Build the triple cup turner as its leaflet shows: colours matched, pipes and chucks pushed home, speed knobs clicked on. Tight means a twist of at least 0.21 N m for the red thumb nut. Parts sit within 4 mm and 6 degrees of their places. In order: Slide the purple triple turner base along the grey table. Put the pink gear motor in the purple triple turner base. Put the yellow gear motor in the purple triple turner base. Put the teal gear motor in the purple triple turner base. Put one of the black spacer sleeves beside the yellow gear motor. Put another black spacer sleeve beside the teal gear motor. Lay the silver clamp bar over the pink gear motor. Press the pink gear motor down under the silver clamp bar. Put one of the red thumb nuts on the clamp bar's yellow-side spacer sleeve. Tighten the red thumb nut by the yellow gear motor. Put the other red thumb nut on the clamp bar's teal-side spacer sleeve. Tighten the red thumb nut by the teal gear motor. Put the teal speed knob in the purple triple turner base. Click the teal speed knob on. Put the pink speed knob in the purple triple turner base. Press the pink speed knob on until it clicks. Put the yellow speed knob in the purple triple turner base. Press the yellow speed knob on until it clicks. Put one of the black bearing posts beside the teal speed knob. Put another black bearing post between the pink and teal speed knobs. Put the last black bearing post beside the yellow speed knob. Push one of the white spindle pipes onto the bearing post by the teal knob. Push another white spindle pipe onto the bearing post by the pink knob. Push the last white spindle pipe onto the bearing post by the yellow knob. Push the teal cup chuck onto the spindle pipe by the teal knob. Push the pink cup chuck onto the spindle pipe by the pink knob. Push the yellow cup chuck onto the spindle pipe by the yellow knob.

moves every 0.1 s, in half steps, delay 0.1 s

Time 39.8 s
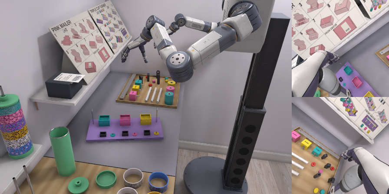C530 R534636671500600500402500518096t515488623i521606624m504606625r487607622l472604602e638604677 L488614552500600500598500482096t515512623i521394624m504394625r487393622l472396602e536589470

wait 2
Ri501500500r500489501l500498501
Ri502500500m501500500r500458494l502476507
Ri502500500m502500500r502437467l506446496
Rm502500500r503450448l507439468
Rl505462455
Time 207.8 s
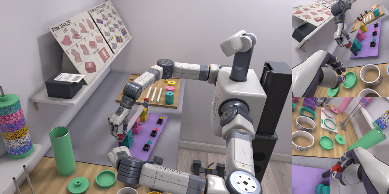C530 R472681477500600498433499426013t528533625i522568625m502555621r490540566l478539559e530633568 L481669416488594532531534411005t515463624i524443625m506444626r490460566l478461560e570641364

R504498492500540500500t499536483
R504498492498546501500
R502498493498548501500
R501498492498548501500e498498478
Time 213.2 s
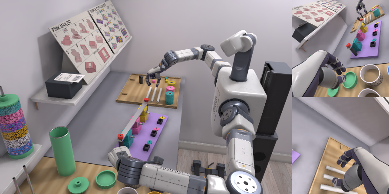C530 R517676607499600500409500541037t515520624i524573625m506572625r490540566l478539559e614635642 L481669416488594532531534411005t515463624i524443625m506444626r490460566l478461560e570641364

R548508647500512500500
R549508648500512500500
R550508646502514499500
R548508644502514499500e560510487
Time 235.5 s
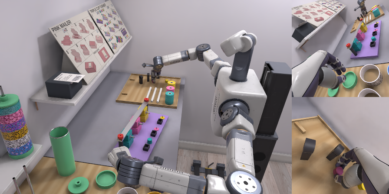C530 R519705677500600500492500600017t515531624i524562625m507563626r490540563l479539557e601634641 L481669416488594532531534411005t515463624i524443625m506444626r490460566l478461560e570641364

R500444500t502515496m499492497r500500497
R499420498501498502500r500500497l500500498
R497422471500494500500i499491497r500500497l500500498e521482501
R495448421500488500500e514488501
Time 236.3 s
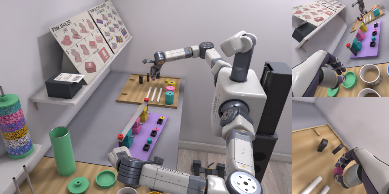C530 R517690651499600501481499598016t515530625i524562626m506562625r491541557l479541552e604630641 L481669416488594532531534411005t515463624i524443625m506444626r490460566l478461560e570641364

R491508347499484498500
R489508348499486498500r499501499l500501499e440478487
R494508347499486498500r500501499
R497506348499484498500
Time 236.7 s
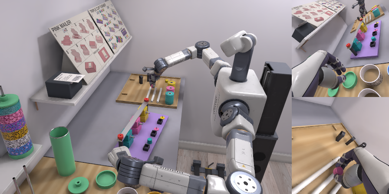C530 R515692623500600501472499596016t515531624i524562625m506562625r490542556l478542551e593627639 L481669416488594532531534411005t515463624i524443625m506444626r490460566l478461560e570641364

R504506347499484498500
R506506350499484498500e411482464
R511506349497484500500e405476454
R513504352498484501500
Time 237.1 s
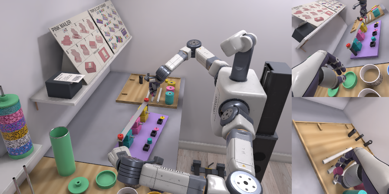C530 R516693594500600500462500592016t515531624i524562625m506562625r490542556l478542551e577624632 L481669416488594532531534411005t515463624i524443625m506444626r490460566l478461560e570641364

R518504351500486500500
R523504349499484498500
R528504351499484498500e394494411
R532502352499484498500e398480395
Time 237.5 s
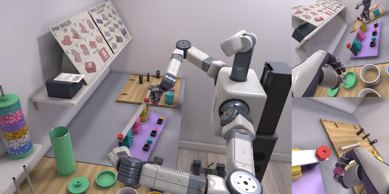C530 R520694566500600500452500588016t515531624i524562625m506562625r490542556l478542551e557622618 L481669416489594532531534411005t515463624i524443625m506444626r490460566l478461560e570641364

R533502354499486498500e403466375
R533502351499484498500e412454355
R532502352498484501500e425460352
R530502354500484500500e437482350
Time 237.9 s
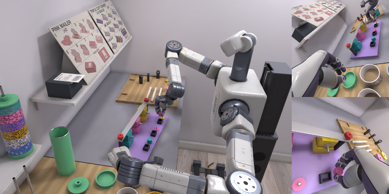C530 R526694538500600501444499583016t515531624i524562625m506562625r490542556l478542551e540615593 L481669416489594532531534411005t515463624i524443625m506444626r490460566l478461560e570641364

R505502380499484498500e456504386
R459502428499484498500e480506444
R433506475497488500500e496504493
R446518500
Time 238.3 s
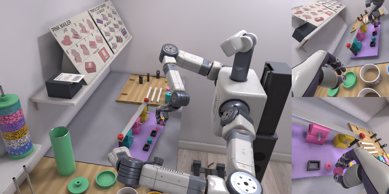C530 R522695522500600500436500577016t515531624i524562625m506562625r490542556l478542551e534615578 L481669416488594532531534411005t515463624i524443625m506444626r490460566l478461560e570641364

R473520504
R491514502500498500500
hold
hold
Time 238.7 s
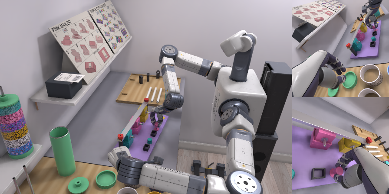C530 R518697522500600500435500576016t515531624i524562625m506562625r490542556l478542551e534617578 L481669416488594532531534411005t515463624i524443625m506444626r490460566l478461560e570641364

hold
R500502503498500504500
R501506502497500505500
R501510502
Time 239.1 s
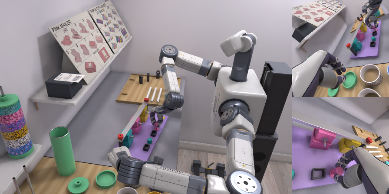C530 R518698522498600499435500576016t515531624i524562625m506562625r490542556l478542551e534617579 L481669416488594532531534411005t515463624i524443625m506444626r490460566l478461560e570641364

R500514500
R498520501
R500524500
hold
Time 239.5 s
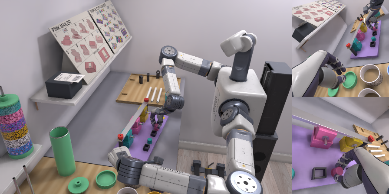C530 R518701522498600498435500576016t515531624i524562625m506562625r490542556l478542551e534620579 L481669416488594532531534411005t515463624i524443625m506444626r490460566l478461560e570641364

hold
R500500500
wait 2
Rt502511497i499494498m500496498
Rt501500500i500500501m500499500
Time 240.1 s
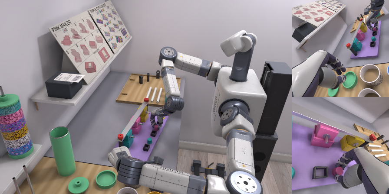C530 R518702522498600498435500576016t515530625i524562625m506562625r490542556l478542551e533620579 L481669416488594532531534411005t515463624i524443625m506444626r490460566l478461560e570641364

Rt500498500i500502500m500502500
Rt499496500i500504500m500504500
Rt499491500i500510499m500510500r500499502l500499501
Ri500510500m500509500r500497503l501497503
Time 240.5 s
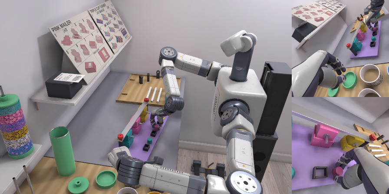C530 R518702522498600498435500576027t515525625i524567626m506567625r490542556l478542551e533620579 L481669416488594532531534411005t515463624i524443625m506444626r490460566l478461560e570641364

Rt500495500i499506500r500499506l500499504
Rr500499504l500499503
Rr500500503l500501504
Rr500500502l501499504
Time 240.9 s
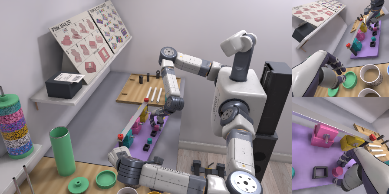C530 R518702522498600498435500576038t515520625i523573626m506573625r490540562l478540556e533620579 L481669416488594532531534411005t515463624i524443625m506444626r490460566l478461560e570641364

Rr500500502l501499504
Rr500500502
R500494500r500500502
R501482502r500500502
R497472505
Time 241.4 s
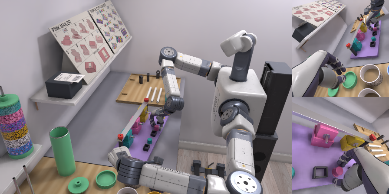C530 R518701522498600498435500576038t515520625i523573626m506573625r490540565l479539559e534619579 L481669416488594532531534411005t515463624i524443625m506444626r490460566l478461560e570641364

R493468511
R484476518
R476488527
R476502527
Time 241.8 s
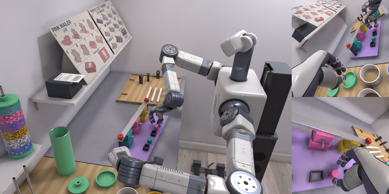C530 R517696525498600498435500576038t515520625i523573626m506573625r490540566l479539560e536617583 L481669416488594532531534411005t515463624i524443625m506444626r490460566l478461560e570641364

R486508517
R495514507
R500518500e496504493
R500522500
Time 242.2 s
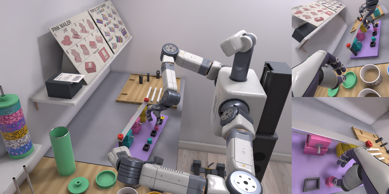C530 R514698528498600498435500576038t515520625i523573626m506573625r490540566l479539560e536617585 L481669416488594532531534411005t515463624i524443625m506444626r490460566l478461560e570641364

R500528500t501501500
R501536502
R500542503
R500544503
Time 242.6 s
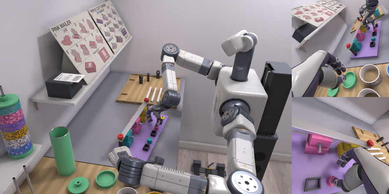C530 R514698527498600497435501576037t514521624i523573626m506573625r490540566l479539560e536618585 L482669416488594532531534411005t515463624i524443625m506444626r490460566l478461560e570641364

R500544503
R500536503t503500501
R501520504t503500502
R498504504t503500502
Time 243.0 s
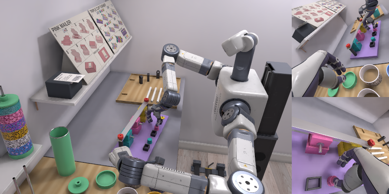C530 R514698527498600495435503576037t514521623i523573626m506573625r490540566l479539560e536618586 L482669416488594532531534411005t515463624i524443625m506444626r490460566l478461560e570641364

R500492503t503500502
R508486491t503500501
R527486470t502500500
R532496463t499500499
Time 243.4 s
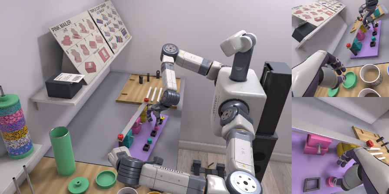C530 R515697527499600498435501576037t517521625i523573626m506573625r490540566l479539560e536617583 L481669416489594532531534411005t515463624i524443625m506444626r490460566l478461560e570641364

R521514475e489502468
R506526492e492512481
R500530500t499500500e494514489
R500524500
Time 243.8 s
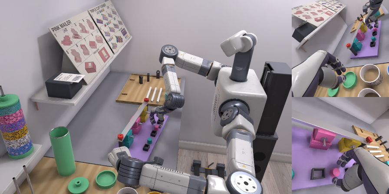C530 R519699523498600499435500576037t516521624i523573626m506573625r490540566l479539560e534619579 L481669416488594532531534411005t515463624i524443625m506444626r490460566l478461560e570641364

R500516500
hold
hold
hold
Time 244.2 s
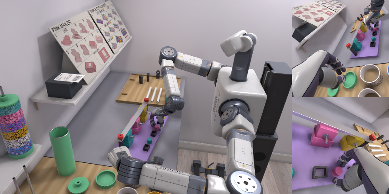C530 R519702523498600498435500576037t515521624i523573626m506573625r490540566l479539560e533620579 L481669416488594532531534411005t515463624i524443625m506444626r490460566l478461560e570641364

Rt500505500i500495500m500495500
hold
R498500501t500505500i500494500m500495500
Rt500504500i500494500m500495500
R498498501t500504500i500494500m500495500
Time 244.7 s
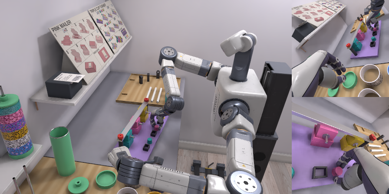C530 R518702523498600498435500576026t515526624i523567626m506568625r490540566l479539560e534620579 L481669416488594532531534411005t515463624i524443625m506444626r490460566l478461560e570641364

Rt500504500i500494500m500495500
R500498500t500499500i500494500m500495500
Ri500499500m500495500
Rm500495500
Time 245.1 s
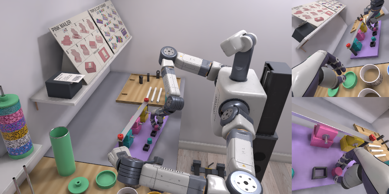C530 R518701523498600498435500576020t515526625i524562626m506561626r490540566l479539560e534620579 L481669416488594532531534411005t515463624i524443625m506444626r490460566l478461560e570641364

Rt500505499i500496499m500499499
Rt500510498i499493498m500497498r500501499l500501499
Rt500508498i499495498m500499498
Rt500502499i500502499m500504499
Rt500495500i500509500m500510500r500500501l500500501
Rt500493500i500511500m500511500
R500498500t500493500i500509500
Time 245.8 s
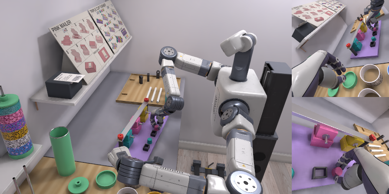C530 R518702523498600498435500576026t515526624i524567625m506567625r490541565l479540559e534620579 L481669416488594532531534411005t515463624i524443625m506444626r490460566l478461560e570641364

Rt500496500
Ri500501500
hold
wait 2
R500490500
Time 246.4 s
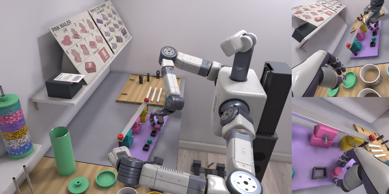C530 R518701523498600498435500576037t515520624i524573625m506573625r490541566l478540560e534620579 L481669416488594532531534411005t515463624i524443625m506444626r490460566l478461560e570641364

R500470500
R510440497
R529414494
R547396503e527434514
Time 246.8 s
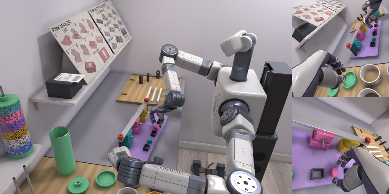C530 R520692522498600498435500576037t515520624i524573625m506573625r490541566l478540560e535614580 L481669416488594532531534411005t515463624i524443625m506444626r490460566l478461560e570641364

R550388523e544412529
R529406561502502499500e570390554
R496444602e584416589
R464480633502504499500e584466618
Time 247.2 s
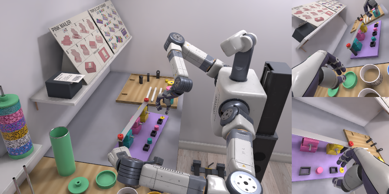C530 R526675532498600499436499577037t515520624i524573625m506573625r490541566l478540560e547597590 L481669416488594532531534411005t515463624i524443625m506444626r490460566l478461560e570641364

R450500644e579512631
R447504647e581530627
R449504643500502500500e582544616
R453504645500504500500
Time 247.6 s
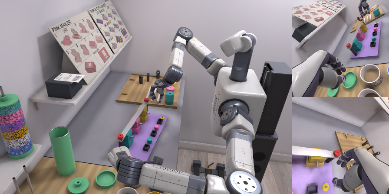C530 R517675559499600499437500577037t515520624i524573625m506573625r490541566l478540560e562601614 L481669416488594532531534411005t515463624i524443625m506444626r490460566l478461560e570641364

R457506646
R465508650503504500500
R475508652e597542571
R491510653e599546561
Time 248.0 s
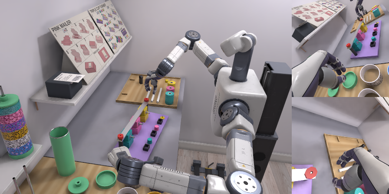C530 R510676587499600499438500579037t515520624i524573625m506573625r490541566l478540560e579610629 L481669416488594532531534411005t515463624i524443625m506444626r490460566l478461560e570641364

R502510651501502502500e604548554
R515512651500504500500e605566549
R526514649
R540516646503504500500
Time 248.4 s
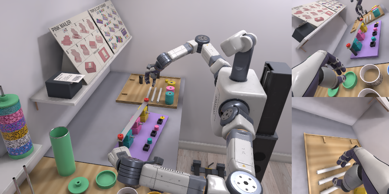C530 R512678615499600499440501580037t515520624i524573625m506573625r490541566l478540560e599622639 L481669416488594532531534411005t515463624i524443625m506444626r490460566l478461560e570641364

R551516644
R560516640503504500500
R568518633
R573520634
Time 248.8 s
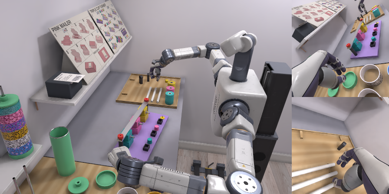C530 R522681642499600500441500581037t515520624i524573625m506573625r490541566l478540560e619634642 L481669416488594532531534411005t515463624i524443625m506444626r490460566l478461560e570641364

R577520631500502500500
R577520631500504500500
R575520630e566546482
R569528619e551540484
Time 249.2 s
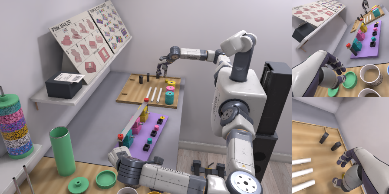C530 R537685666500600499443500582037t515520624i524573625m506573625r490541566l478540560e634644639 L481669416488594532531534411005t515463624i524443625m506444626r490460566l478461560e570641364

R555540595502502499500e534528488
R535550559e518514493
R516550529
R504538507
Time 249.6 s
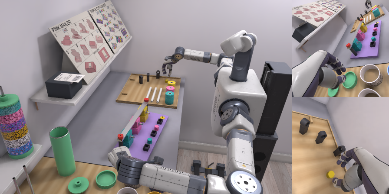C530 R545693680500600500443501582037t515520624i524573625m506573625r490541566l478540560e639648637 L481669416488594532531534411005t515463624i524443625m506444626r490460566l478461560e570641364

hold
R499504498501500502500
hold
R500500500
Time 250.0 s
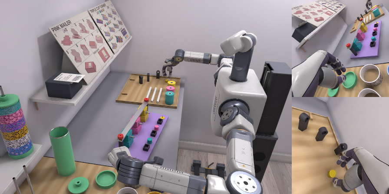C530 R545696680500600500443500582037t515520624i524573625m506573625r490541566l478540560e640648637 L481669416488594532531534411005t515463624i524443625m506444626r490460566l478461560e570641364

R500502500
R500512500
R499524498
R499538498
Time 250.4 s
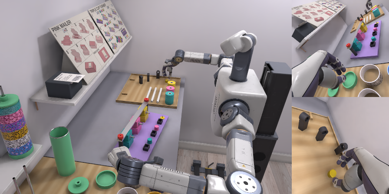C530 R545698680500600500443500582037t515520624i524573625m506573625r490541566l478540560e639648637 L481669416488594532531534411005t515463624i524443625m506444626r490460566l478461560e570641364

R499544498
R500540500
R500530500
R500516500
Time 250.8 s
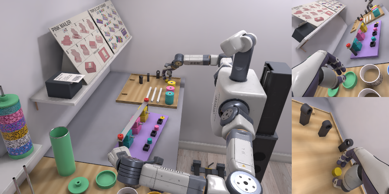C530 R545705680500600500443500582037t515520624i524573625m506573625r490541566l478540560e639647638 L481669416488594532531534411005t515463624i524443625m506444626r490460566l478461560e570641364

R500506500
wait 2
Rt500505500i500495500m500496500
hold
Rt500505500i500495500m500496500
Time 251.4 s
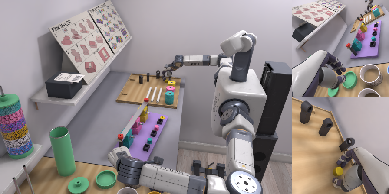C530 R545706680500600500443500582033t515523624i524570625m506571625r490541566l478540560e639647638 L481669416488594532531534411005t515463624i524443625m506444626r490460566l478461560e570641364

Rt500504500i500495500m500496500
Rt500503500i500495500m500496500
Rt500504500i500495500m500496500
Rt500504500i500494500m500496500
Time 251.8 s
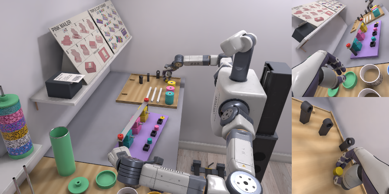C530 R545706680500600500443500582022t515527624i524564626m506566625r490541566l478540560e639647638 L481669416488594532531534411005t515463624i524443625m506444626r490460566l478461560e570641364

Rt500504500i500494500m500496500
Rt500499500i500500499m500496500
Rt500501500i499498499m500501500
Rt501510498i499494498m500498499r500500499l500500499
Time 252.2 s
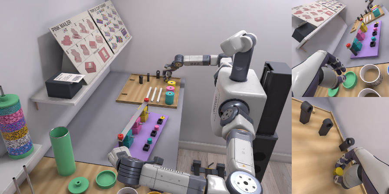C530 R545706680500600500443500582020t515527625i524562626m506562625r490541566l478540560e639647638 L481669416488594532531534411005t515463624i524443625m506444626r490460566l478461560e570641364

Rt502517496i499491498m500496498r500500497l501500497
R500490500i499491498m500494498
R500470500t502515495i498490497m500493497r500500497
R493454485r500500497l500500498
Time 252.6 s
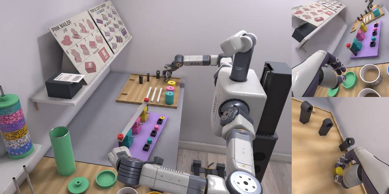C530 R545705680500600500443500582016t515530625i525561626m506562625r490540563l479540557e639647638 L481669416488594532531534411005t515463624i524443625m506444626r490460566l478461560e570641364

R481448461500502500500t502514496l500500498
R465460425r500500497l500500498
R448478393500504500500r500500497l501501498
R438496370499504498500
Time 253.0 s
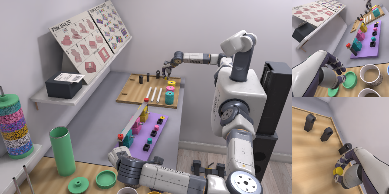C530 R540696671500600500444500583016t515530624i524560626m506562625r490540560l479540555e636645639 L481669416488594532531534411005t515463624i524443625m506444626r490460566l478461560e570641364

R434504363499506498500t502517495i498490497r500501498l500501498
R436506361t502519494i498489496m499493497l500500498
R440506360500504500500t502521493i497488496m499492497r499501498l500500498
R447504357500504500500l500501499
